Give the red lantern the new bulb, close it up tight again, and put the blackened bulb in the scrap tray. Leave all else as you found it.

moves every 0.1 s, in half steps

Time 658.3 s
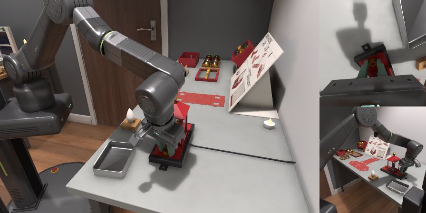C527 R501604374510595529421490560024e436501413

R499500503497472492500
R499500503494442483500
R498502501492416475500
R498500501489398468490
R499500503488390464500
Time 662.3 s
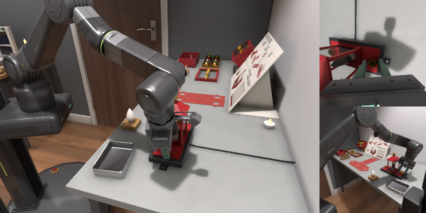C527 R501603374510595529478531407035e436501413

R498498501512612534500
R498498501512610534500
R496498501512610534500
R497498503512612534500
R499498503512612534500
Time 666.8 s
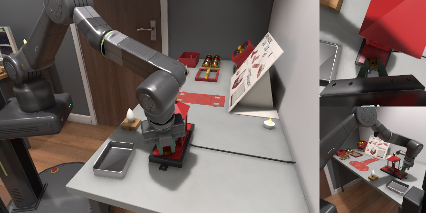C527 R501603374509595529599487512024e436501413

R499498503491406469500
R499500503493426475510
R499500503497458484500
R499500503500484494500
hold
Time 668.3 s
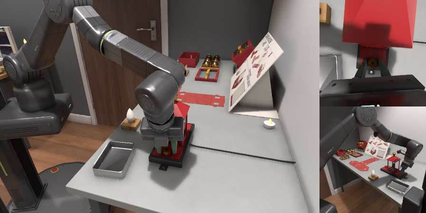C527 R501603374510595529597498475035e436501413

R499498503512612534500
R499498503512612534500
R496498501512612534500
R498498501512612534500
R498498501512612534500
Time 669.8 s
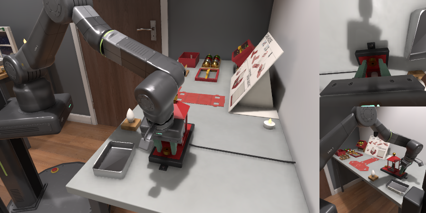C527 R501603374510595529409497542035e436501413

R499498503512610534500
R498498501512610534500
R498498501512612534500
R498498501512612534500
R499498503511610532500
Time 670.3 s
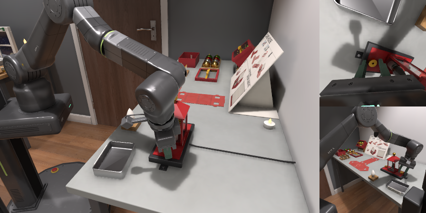C527 R501603374510595529496471596035e436501413

R499498503510596528500
R498496501508574523485
R498498501505542513500
hold
hold
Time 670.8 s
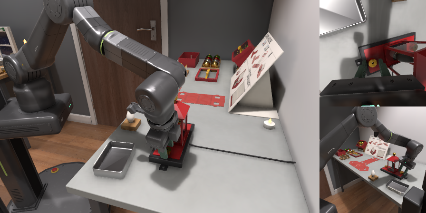C527 R501603374510595529542469585035e436501413

hold
hold
R499496503499496498500
R499496503497470491493
R499496503493440481504
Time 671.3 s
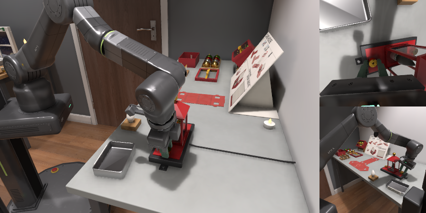C527 R501603374510595529533470589026e436501413

R499496503491414474500
R499496503491398467500
R499496503490390465500
R497498503488388466500
R497498503488388466500
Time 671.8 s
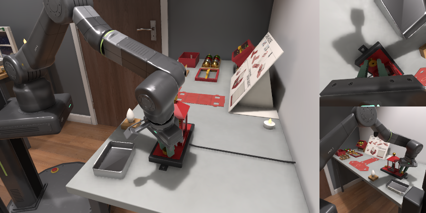C527 R501603374510595529432486572025e436501413

R497498503488388466500
R496498501489388468504
R498498501489388468500
R498498501488388466500
R498498501489388463500
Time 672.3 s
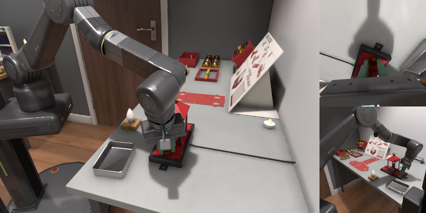C527 R501603374509595529405516475025e436501413

R498498501489388463500
R500500500489388463500
R501500502489388463500
R501500502489388463500
R501500502489388463500
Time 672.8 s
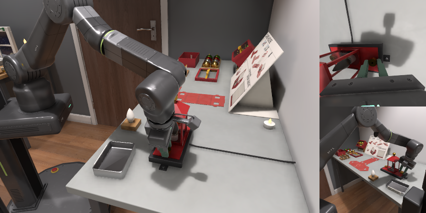C527 R501603374509595529483530406025e436501413

R501500502489388463500
R501500504489388463500
R501500504488388464500
R499500504488388464500
R499502504488388466500
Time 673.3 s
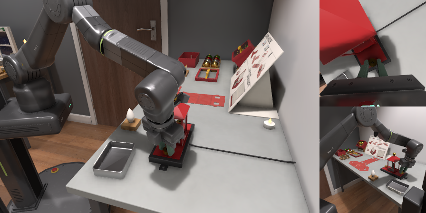C527 R501603374510595529580509441024e436500413

R499502503488388466500
R499500503490388465500
R499498503490388465500
R499498503488392464500
R499498503489406468500
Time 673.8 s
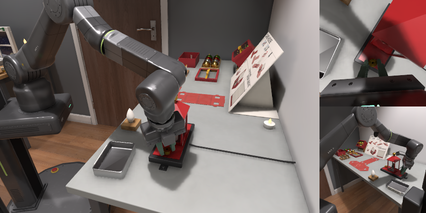C527 R501603374509595528590480539025e436501413

R499500503493424475510
R499500503497456486500
R499500503500486494500
hold
hold
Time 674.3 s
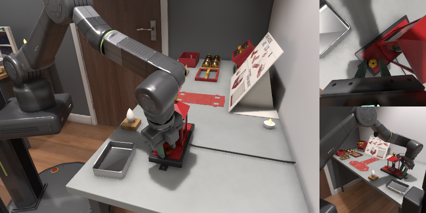C527 R501603374510595529574474562035e436501413

hold
hold
R499498503502522506500
R499498503505548513500
R499498503507574521500
R498498501509594526500
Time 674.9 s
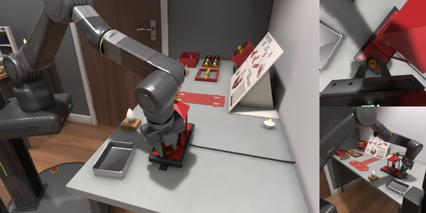C527 R501603374511595529592480533035e436500413

R498498501512602530500
R498498501512604530500
R499498503512606530500
R497498503512606530500
R496498501512604530500
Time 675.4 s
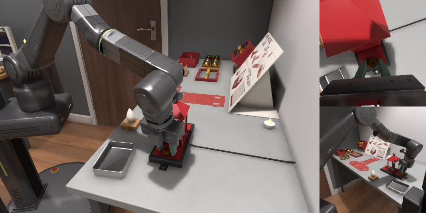C527 R501603374512595528579508440035e435500413

R498498501512604528500
R498498501514606527500
R499498503514606529500
R498498501514604529500
R498498501514604529500
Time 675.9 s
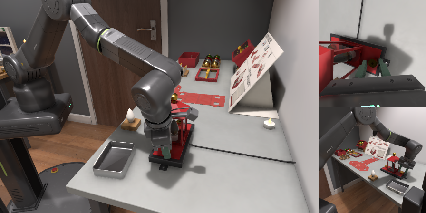C527 R501603374514595527500528404035e435499413

R498498501515604526500
R499498503515606526500
R499496503516606528500
R498496501515604526500
R498498501515604526500
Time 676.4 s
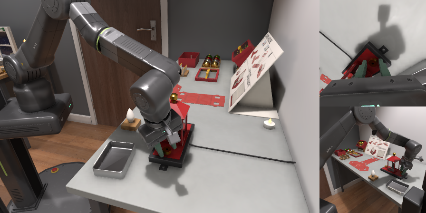C527 R501603374516595526410525464035e434498414

R498498501517602526500
R499498503514584521500
R496498501509560514485
R496498501505532507500
R498498501
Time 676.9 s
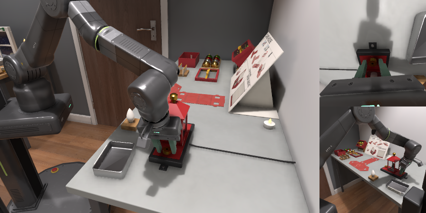C527 R501603374517595525405509530035e433497414

hold
hold
R499498503500500500500
R499498503500496500500
R499498503498480494495
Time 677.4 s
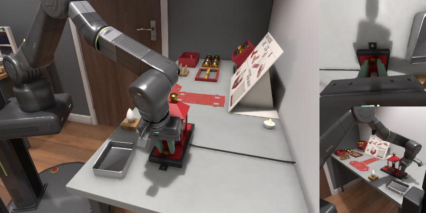C527 R501603374516595526404509527024e434497414

R499498503494462487500
R498498501487438481500
R499500503486418477500
R499500503485410475500
R501500502485410474500
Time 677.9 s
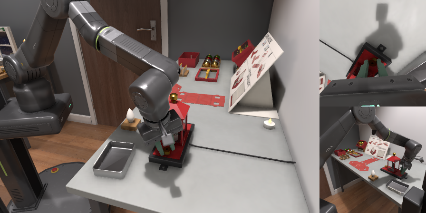C527 R501603374516595526412525460025e434497414

R501502502485410474500
R501502502485410474500
R501502502485410474500
R501502502485410474500
R501502502485410474500
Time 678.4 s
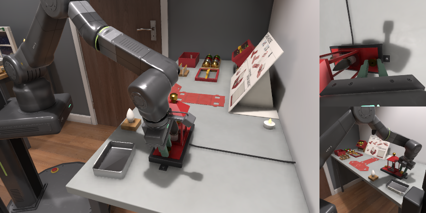C527 R501602374516595526480529406025e434497414

R501502502485410474500
R501502502483410474500
R501502502483410474500
R499502503483410476500
R499502503483410476500
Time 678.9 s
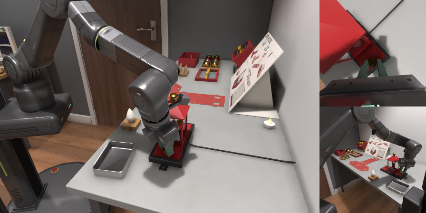C527 R501603374517595526563510423024e433497414

R499502503488408479500
R499500503493408486500
R499498503497406492500
R499496503499408496500
R497494503499426498500
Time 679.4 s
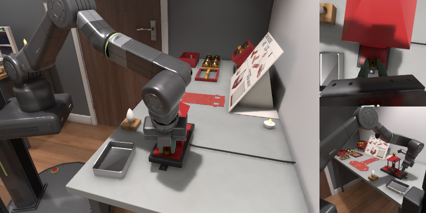C527 R501603374501595531600500497024e438504413

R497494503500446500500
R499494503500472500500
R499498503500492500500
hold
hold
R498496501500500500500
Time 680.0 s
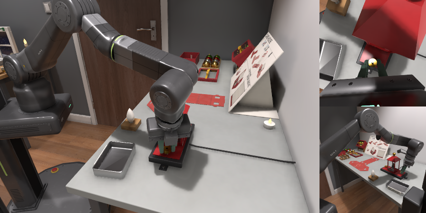C527 R501602374495595530599500515024e440507413

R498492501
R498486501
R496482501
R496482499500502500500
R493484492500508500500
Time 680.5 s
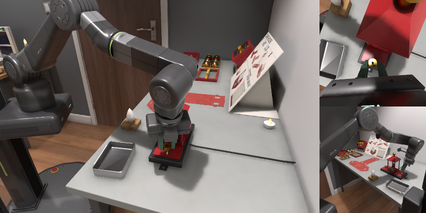C527 R501599374496595530599500514024e439505413

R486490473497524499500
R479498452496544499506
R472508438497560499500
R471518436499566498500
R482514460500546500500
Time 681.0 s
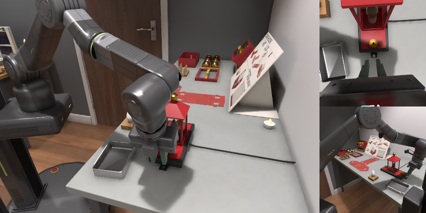C527 R495600361509596528596499472020e433503406

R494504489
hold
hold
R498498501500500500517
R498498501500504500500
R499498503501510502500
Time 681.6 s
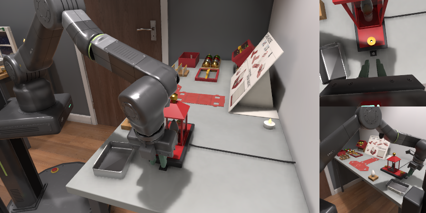C527 R495601359511596527593500464024e432503405

R501494508503528508500
R503492514505550513500
R506492517508574516500
R507490519511588519500
R507488521512596523500
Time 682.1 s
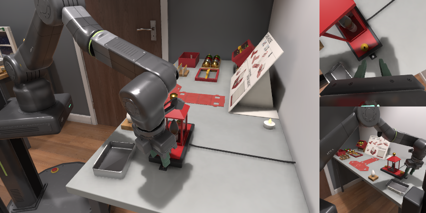C527 R497600362513596527561514422037e432501408

R505488521513598525500
R505490521513598525500
R507490521514598523500
R507488521514596523500
R505490521514594523500
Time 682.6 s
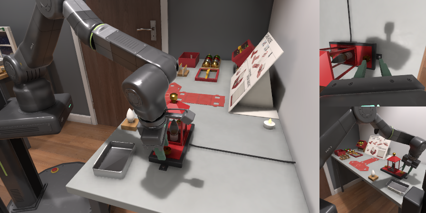C527 R499597368515595526471529409037e432497411

R506498523514584521500
R508504523512570515500
R507512521508546510500
R504520518504522505500
R503522514
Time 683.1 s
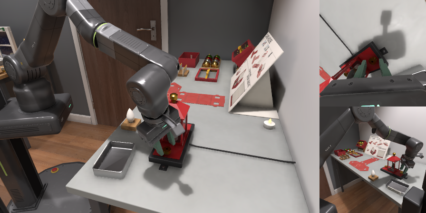C527 R501600373517595526425529441037e433496414

R501518508
R498510505
hold
hold
R499498503
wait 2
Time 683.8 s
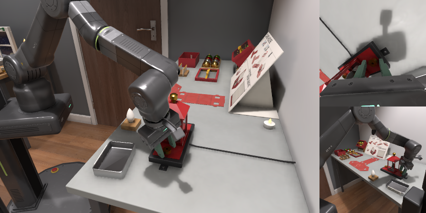C527 R501603374517595526425529441037e434497414

R498498501500502500482
hold
hold
hold
hold
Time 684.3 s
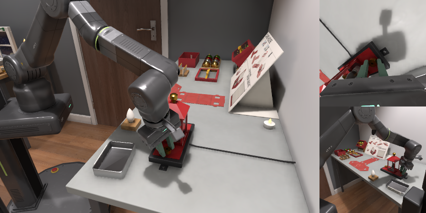C527 R501603374517595525424529441025e434497414

hold
R499498503499496498492
R499498503495478493500
R499498503494454487500
R499498503489430481500
R501498502485414475500
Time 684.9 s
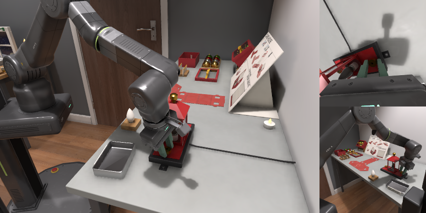C527 R501603374517595526449531420026e434497414

R499498503483408474500
R499498503485406474500
R499496503485406474500
R499496503485406474500
R499498503483406474500
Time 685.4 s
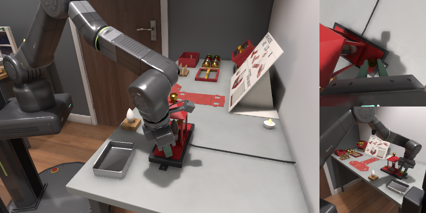C527 R501603374517595525526521406026e433497414

R499500503485406475500
R497500503488406479500
R496500501492404484504
R497498503497402491500
R497496503499406496500
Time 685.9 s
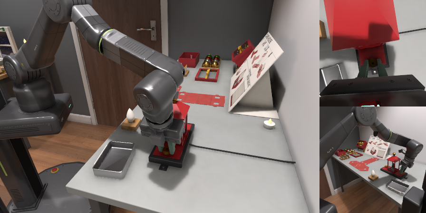C527 R501603374509595530595500470024e436501413

R496494501499420498500
R496492501499438498500
R498494501499466498500
R498494501
R498494501500498500500
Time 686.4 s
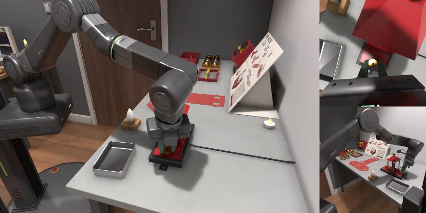C527 R501602375496595531599500515024e440507413

hold
hold
hold
hold
hold
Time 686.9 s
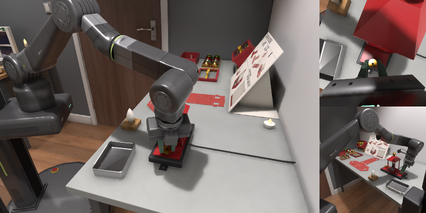C527 R501602374495595531599500515024e440507413

hold
hold
R498494501
R498486501
R496480501
R496478501498502501500
